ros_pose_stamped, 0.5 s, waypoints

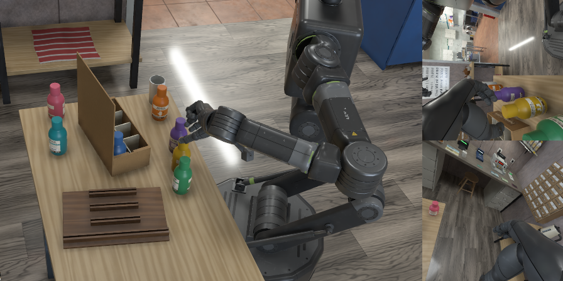R 516 -31 382, 0 0 -100, 100 0 0, 96, tips 15 -12 123, 21 106 124, 4 106 125, -13 107 122, -28 104 102. L 312 346 139, 63 -11 -77, 17 99 0, 42, tips 15 -19 124, 24 -75 125, 6 -76 126, -10 -40 66, -21 -39 59. Base. Camera 238 1414 1117, 1 -73 -68, -98 -14 14
right_pose: {position: {x: 0.5159, y: -0.0311, z: 0.3824}, orientation: {x: 0.707, y: 0.707, z: -0.002, w: 0.001}}
right_gripper: {position: 0.0960}
right_thumb: {thumb_x: 0.0149, thumb_y: -0.0120, thumb_z: 0.1231}
right_index: {index_x: 0.0211, index_y: 0.1056, index_z: 0.1242}
right_middle: {middle_x: 0.0039, middle_y: 0.1063, middle_z: 0.1253}
right_ring: {ring_x: -0.0125, ring_y: 0.1067, ring_z: 0.1216}
right_little: {little_x: -0.0282, little_y: 0.1044, little_z: 0.1022}
left_pose: {position: {x: 0.3125, y: 0.3457, z: 0.1393}, orientation: {x: 0.081, y: 0.936, z: -0.029, w: 0.341}}
left_gripper: {position: 0.0416}
left_thumb: {thumb_x: 0.0153, thumb_y: -0.0185, thumb_z: 0.1243}
left_index: {index_x: 0.0237, index_y: -0.0748, index_z: 0.1252}
left_middle: {middle_x: 0.0060, middle_y: -0.0755, middle_z: 0.1257}
left_ring: {ring_x: -0.0103, ring_y: -0.0404, ring_z: 0.0661}
left_little: {little_x: -0.0214, little_y: -0.0394, little_z: 0.0592}
base: {forward: 0.0000, left: 0.0000, turn_left: 0.000}

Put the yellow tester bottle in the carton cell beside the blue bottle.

right_pose: {position: {x: 0.5158, y: -0.0311, z: 0.3825}, orientation: {x: 0.707, y: 0.707, z: -0.002, w: 0.001}}
left_pose: {position: {x: 0.3128, y: 0.3467, z: 0.1072}, orientation: {x: 0.081, y: 0.936, z: -0.029, w: 0.341}}
left_gripper: {position: 0.0241}
left_thumb: {thumb_x: 0.0154, thumb_y: -0.0274, thumb_z: 0.1243}
left_index: {index_x: 0.0237, index_y: -0.0662, index_z: 0.1252}
left_middle: {middle_x: 0.0060, middle_y: -0.0648, middle_z: 0.1252}
left_ring: {ring_x: -0.0103, ring_y: -0.0404, ring_z: 0.0658}
left_little: {little_x: -0.0213, little_y: -0.0393, little_z: 0.0596}
base: {forward: 0.0001, left: 0.0002, turn_left: 0.000}
